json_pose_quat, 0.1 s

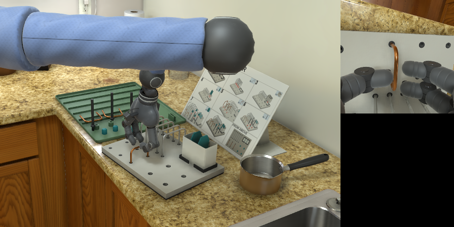R 568 -331 78, 4 20 -98, 23 95 20, 10, tips 0 -17 158, 15 15 159, -15 15 159. Base. Camera -488 -1189 839, 74 52 -43, 59 -81 4
{"arm": {"position": [0.568, -0.331, 0.078], "rotation": [0.009, 0.119, 0.988, 0.102], "gripper": 0.010, "thumb": [0.000, -0.017, 0.158], "index": [0.015, 0.015, 0.159], "middle": [-0.015, 0.015, 0.159]}, "base": [0.000, 0.000, 0.000]}

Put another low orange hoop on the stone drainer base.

{"arm": {"position": [0.571, -0.321, 0.099], "rotation": [0.010, 0.118, 0.988, 0.099], "gripper": 0.014, "thumb": [0.000, -0.019, 0.158], "index": [0.015, 0.018, 0.159], "middle": [-0.015, 0.018, 0.159]}}
